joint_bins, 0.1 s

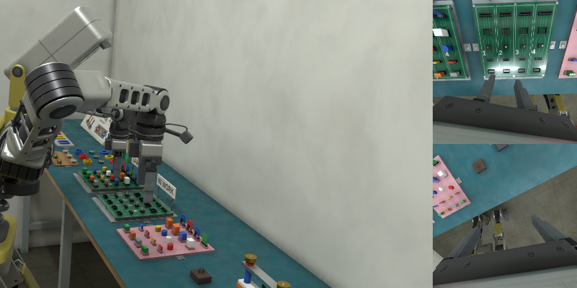R joints -14 131 34 123 -49 80 -133, 321 -243 284, 0 0 -100, 0 -100 0, 110. L joints 102 89 -101 127 -90 90 -143, 314 355 131, 0 0 -100, -2 -100 0, 41. Torso joints 384. Base. Camera 133 -1406 695, 28 93 -24, 96 -26 12

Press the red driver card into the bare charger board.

128 128 128 128 128 128 128 255 132 109 122 120 130 123 143 96 128 128 128 128
